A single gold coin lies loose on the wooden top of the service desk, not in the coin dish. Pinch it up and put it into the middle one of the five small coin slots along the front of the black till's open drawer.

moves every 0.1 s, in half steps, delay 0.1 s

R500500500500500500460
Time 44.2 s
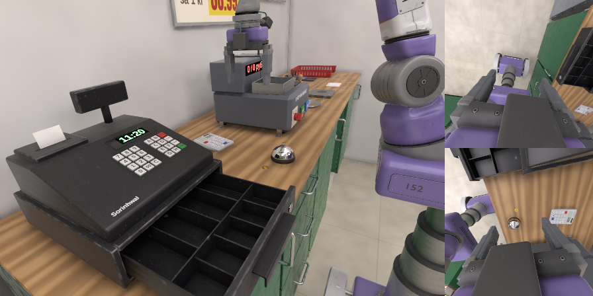C526 R518535423500600500416500554094e590459416 L580523300500600500415500553094e651467324

R505516504500500500460
R514538510500500500460
R522562517
R527582521500500500460
R528592523500500500464
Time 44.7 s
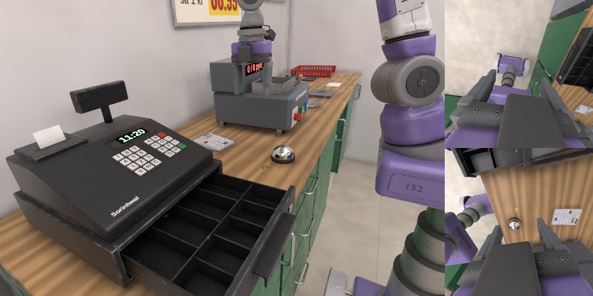C526 R522548426500600500416500554062e590459416 L580523300500600500415500553094e651467324

R527594523
R525594520
R524596518
R521596515
R517596513
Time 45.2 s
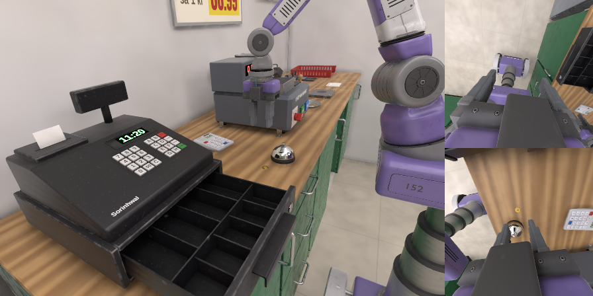C526 R529574431500600500416500554040e580462418 L580523300500600500415500553094e651467324

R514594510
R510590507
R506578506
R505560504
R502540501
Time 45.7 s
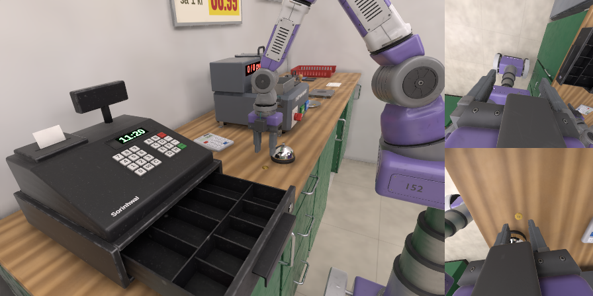C526 R531596433500600500416500554040e563471419 L580523300500600500415500553094e651467324

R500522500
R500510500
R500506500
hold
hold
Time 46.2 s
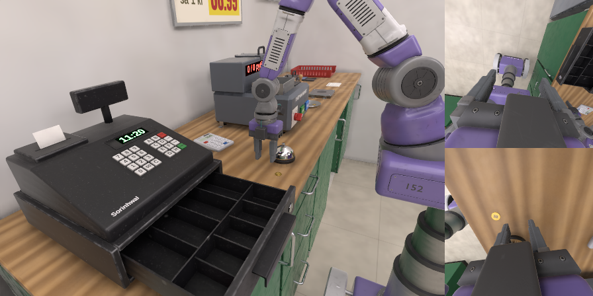C526 R532600433500600500416500554040e560473420 L580523300500600500415500553094e651467324

hold
hold
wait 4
R516502476
R534506450
R544512438
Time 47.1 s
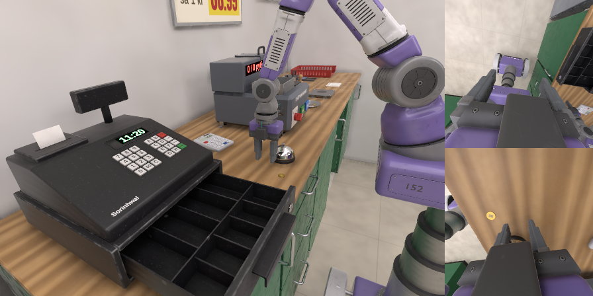C526 R534600429500600500416500554040e561472418 L580523301500600500415500553094e651467324

R542516438
R530530455
R515540477
R507536492
R501524498
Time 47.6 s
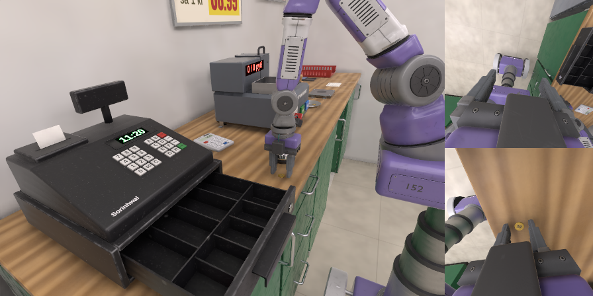C526 R541608418500600500416500554040e556476414 L580523300500600500415500553094e651467324

R501518498
hold
hold
hold
R500510500500500500489
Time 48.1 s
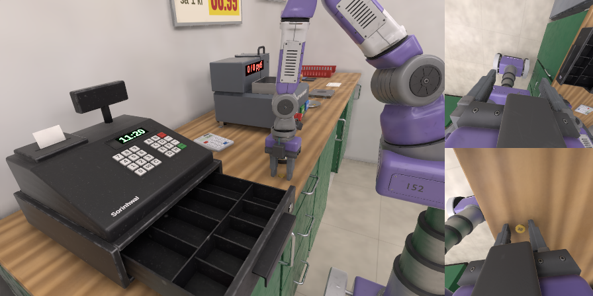C526 R542608418500600500416500554040e555476414 L581523300500600500415500553094e651467324

R500504500500500500461
hold
hold
hold
hold
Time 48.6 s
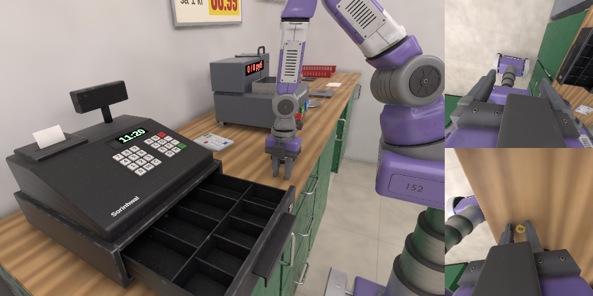C526 R542608418500600500416500554021e556476414 L580523300500600500415500553094e651467324

hold
R500502500
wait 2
R494480492
R489454482
R486426471
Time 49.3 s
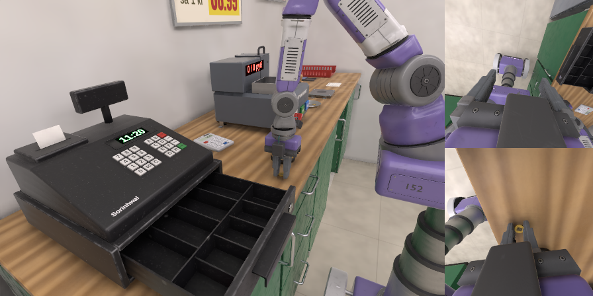C526 R540603416500600500416500554021e560472412 L580523301500600500415500553094e651467324

R483410461
R474410448
R465422435
R457446420
R453466408
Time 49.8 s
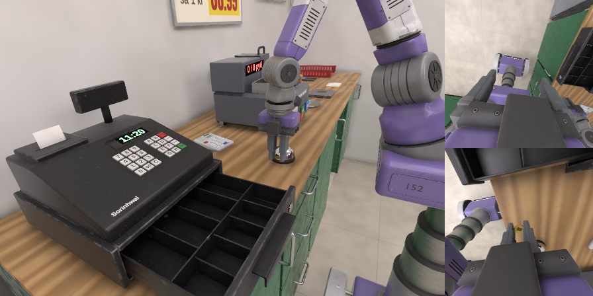C526 R532582401500600500416500554021e575463413 L580523301500600500415500553094e651467324

R451484401
R449496401
R449500401
R449500401e458524445
R451500401
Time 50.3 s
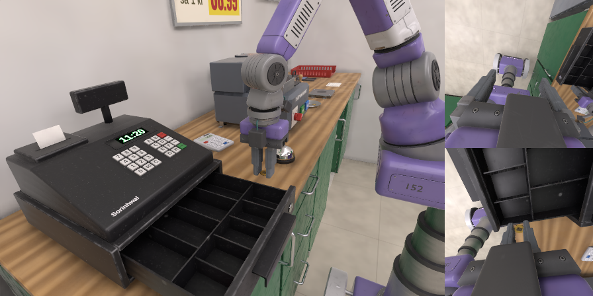C526 R518580374500600501416500554021e564468399 L580523300500600500415500553094e651467324

R450502403
R451506406
R454510411
R463516430
R475520451
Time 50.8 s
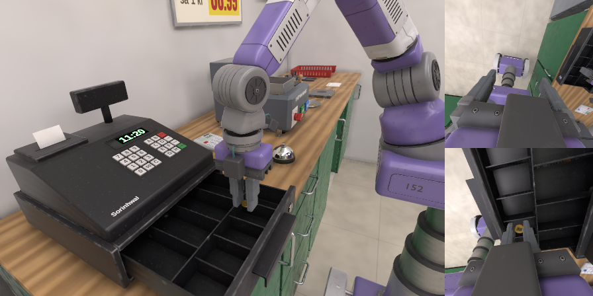C526 R505582350500600501416500554021e554478383 L580523300500600500415500553094e651467324

R487518475
R495514494
R499508502
R499504502
R500502500
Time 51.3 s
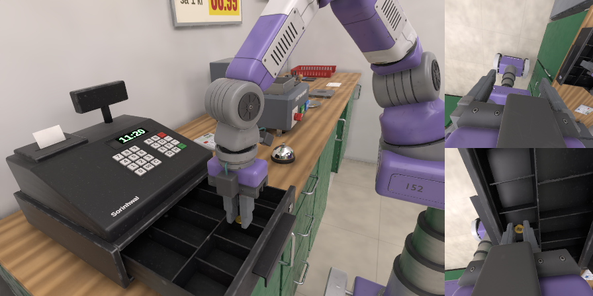C526 R504585347500600500416500554021e552481380 L580523300500600500415500553094e651467324

hold
hold
hold
R501520504
R501542509
R502554507
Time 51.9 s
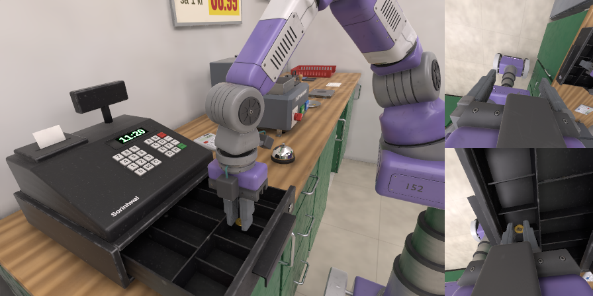C526 R504590348500600500416500554021e551482379 L580523300500600500415500553094e651467324

R499554502
R500546500
R500536500
R500526500
R500518500
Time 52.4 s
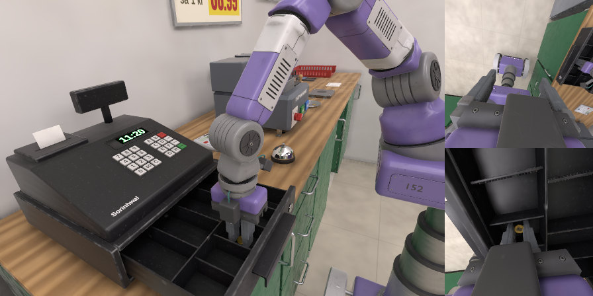C526 R504601348500600500416500554021e547488376 L580523300500600500415500553094e651467324

R500508500
R500504500
hold
hold
R500502500500500500510
R500500500
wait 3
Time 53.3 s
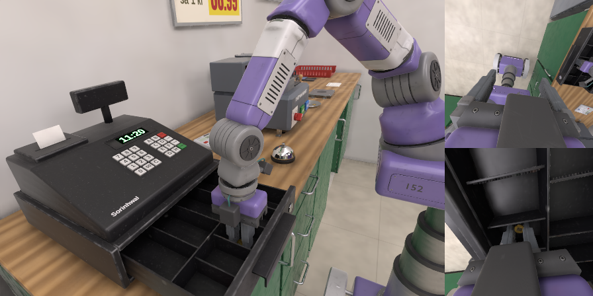C526 R504602348500600500416500554026e547489376 L580523300500600500415500553094e651467324

R500496500
R500474500
R500446500
R500418500
R500398500500500500540
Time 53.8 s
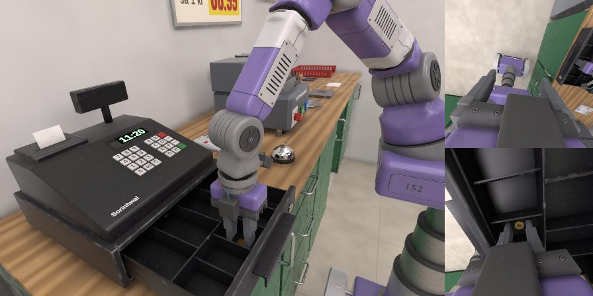C526 R504594348500600500416500554031e550483379 L580523300500600500415500553094e651467324

R500390500500500500540
R500394500500500500540
R500412500501500498540
R500436500501500498540
R500466500500500500537
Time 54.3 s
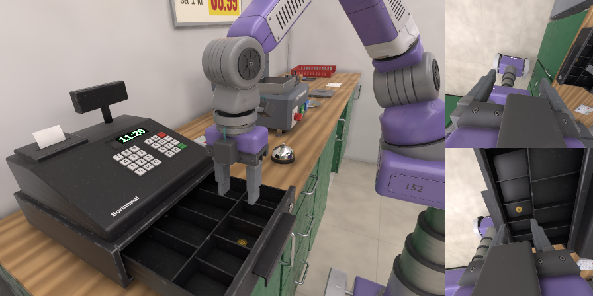C526 R504567348500600500416500554065e558473386 L580523300500600500415500553094e651467324

hold
hold
hold
hold
hold
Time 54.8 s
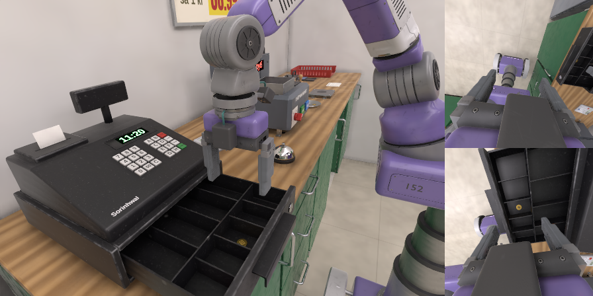C526 R504565348500600500416500554094e559473387 L580523300500600500415500553094e651467324

hold
hold
hold
hold
hold
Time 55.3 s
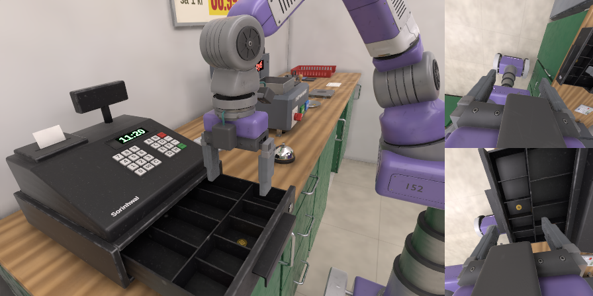C526 R504565348500600500416500554094e559473387 L580523300500600500415500553094e651467324

hold
hold
hold
hold
hold
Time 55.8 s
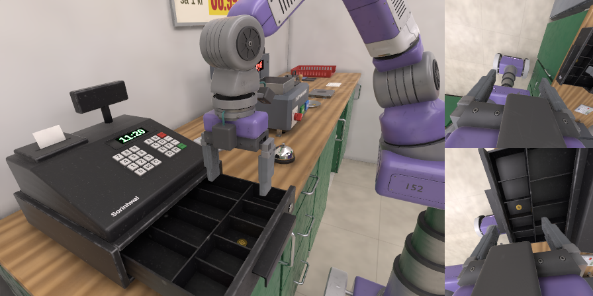C526 R504565348500600500416500554094e559473387 L580523300500600500415500553094e651467324

done
